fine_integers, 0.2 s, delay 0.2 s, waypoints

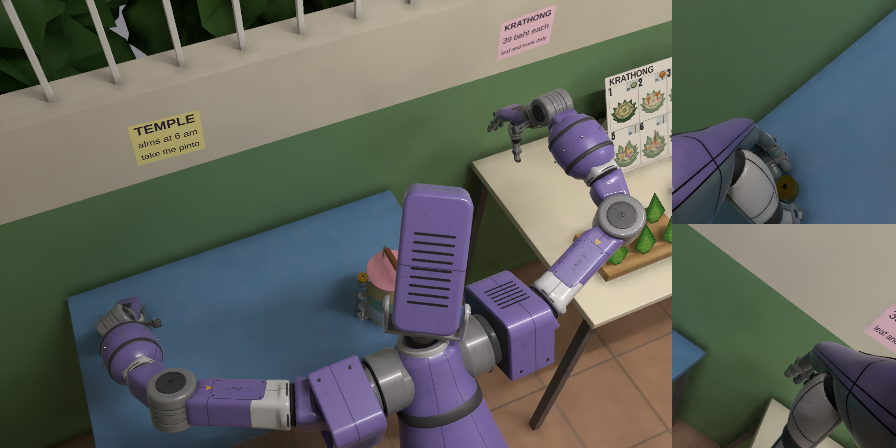R 544 -466 295, 0 0 -100, 100 0 0, 96, tips 15 -12 123, 21 106 124, 4 106 125, -13 107 122. L 585 524 15, 0 0 -100, -99 14 0, 37, tips 15 -21 124, 23 -73 125, 6 -73 125, -10 -40 66. Base. Camera -403 379 1502, 57 -23 -79, -40 -92 -2
54380,-46625,29459,22214,22209,0,9600,1495,-1208,12305,2111,10567,12423,395,10634,12532,-1254,10671,12162,58509,52432,1520,20558,-23753,23,3683,1481,-2105,12416,2343,-7272,12529,640,-7303,12503,-982,-4009,6571,0,0,0

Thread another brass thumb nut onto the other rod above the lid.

54366,-46617,29501,22211,22212,1,9600,1492,-1200,12307,2113,10562,12425,393,10631,12533,-1256,10666,12164,58511,52438,1574,20565,-23750,23,2345,1482,-3008,12416,2343,-6422,12529,640,-6453,12503,-983,-4035,6535,0,-14,-3
